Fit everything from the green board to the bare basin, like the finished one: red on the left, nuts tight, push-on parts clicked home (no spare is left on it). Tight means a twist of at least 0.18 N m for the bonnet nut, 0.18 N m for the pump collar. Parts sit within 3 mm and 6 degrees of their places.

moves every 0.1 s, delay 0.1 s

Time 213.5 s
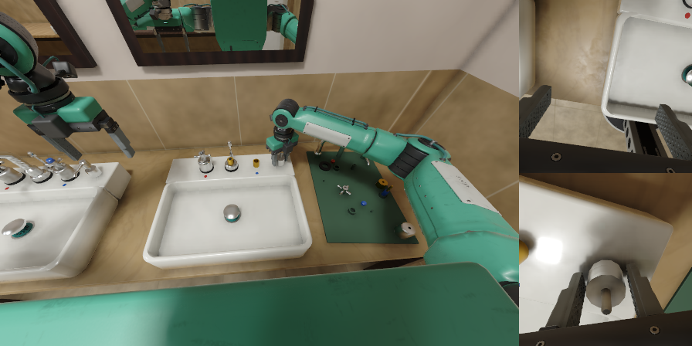C550 R519626373500600500573500568043e603578331 L410569325500600499600500507110e344544266

R501499499499443500500
R501499499500444500500
R501499499500443500500e500492502
R501499499500442500500
R501499500500444500500
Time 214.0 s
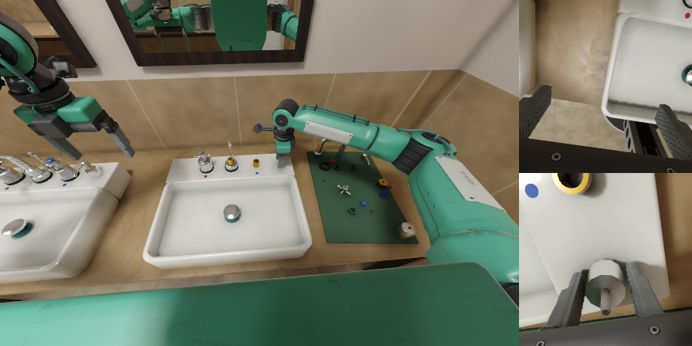C550 R519626373500600500479500598043e603574332 L410569325500600499600500507110e344544266

R501499499500443500500
R501499499500443500500e499492502
R501499499500443500500
R501499499500443500500
R501500499500443500500
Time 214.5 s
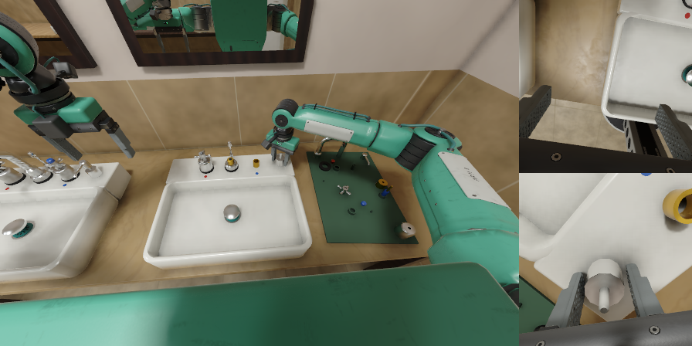C550 R519626373500600500406500533043e604571332 L410569325500600499600500507110e344544266

R501499499500443500500
R501499499500443500500e499493502
R500499499499444500500
R501498500499445500500
R501499499500462500500
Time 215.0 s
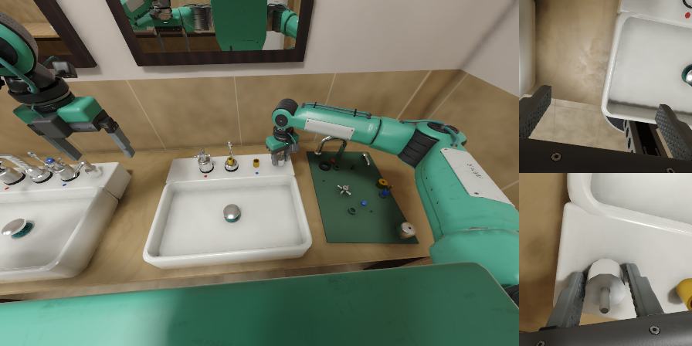C550 R519626373501600500423500437043e603568333 L410569325500600499600500507110e344544266

R501499499500483501500
hold
R501499499500500500488
hold
hold
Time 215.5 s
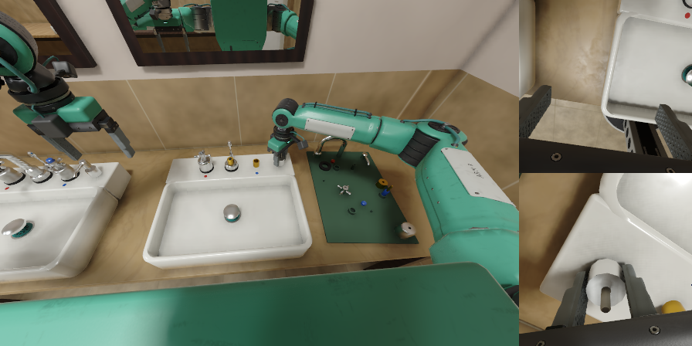C550 R519626373500600500433500426034e604568333 L410569325500600499600500507110e344544266

hold
R501499499500502500500
R501499499500519500500
R501499499501540500500e499502500
R501499499501553500500
R501499499501557500500
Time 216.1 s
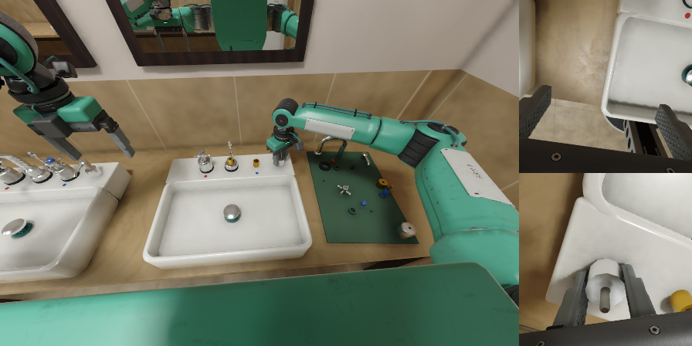C550 R519626373500600500410500455034e604569332 L410569325500600499600500507110e344544266

R501500499501557500500e498505500
R501500499501557500500
R501500499500557500500
R501500499500557500500
R500500499500556500500e498505500
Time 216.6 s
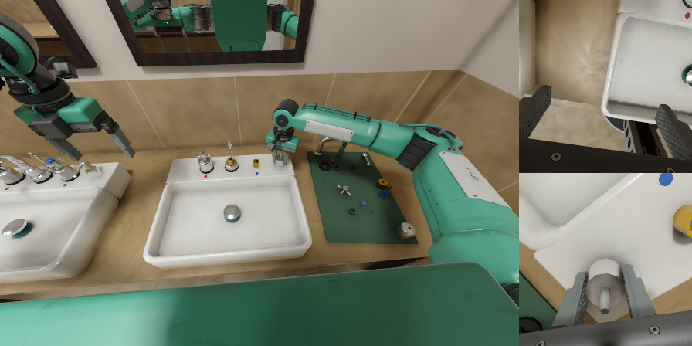C550 R519626373500600500416500554034e604573332 L410569325500600499600500507110e344544266

R500500499500558500500
R500500499500558500500
R500500499500557500500
R500500499500556499500e497506500
R500500499500557499500
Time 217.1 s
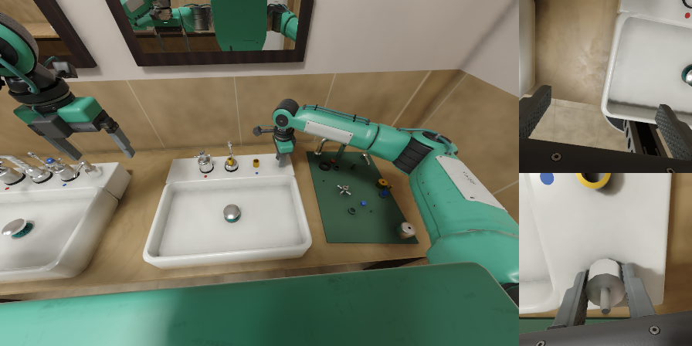C550 R519626373500600500502500600034e603575331 L410569325500600499600500507110e344544266

R500500500501558500500
R500500500501557500500
R500500500501556500500e497507499
R500500500501556500500
R500500500501557500500
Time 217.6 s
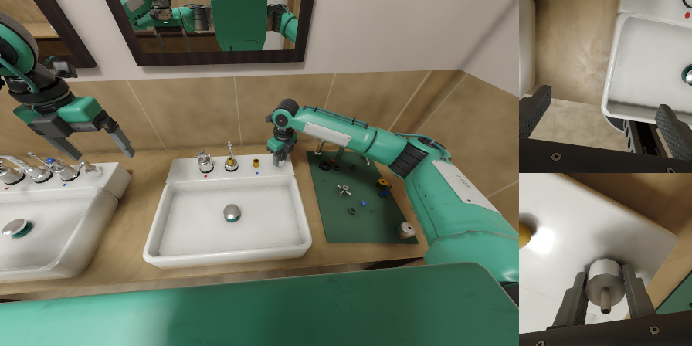C550 R519626373500600500587500550034e602580331 L410569325500600499600500507110e344544266

R501500500501557499500
R501500500501557499500e497508499
R501500500501557500500
R501500500501557500500
R501500500500556499500e495509499
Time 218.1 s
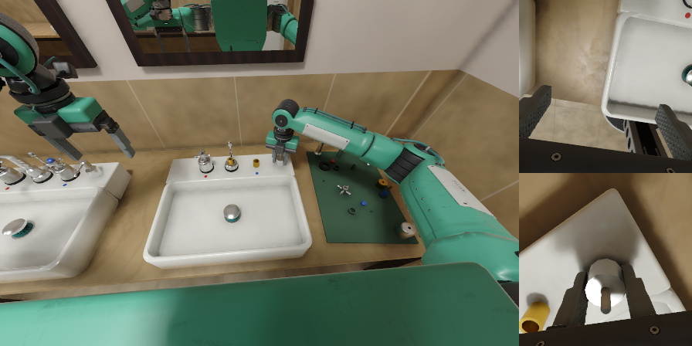C550 R519626373500600500587500451034e601585329 L410569325500600499600500507110e344544266

R501500499500557500500
R501500499501557499500
R501500499501557499500
R501500499500555500500e494510498
R501500499500539500500
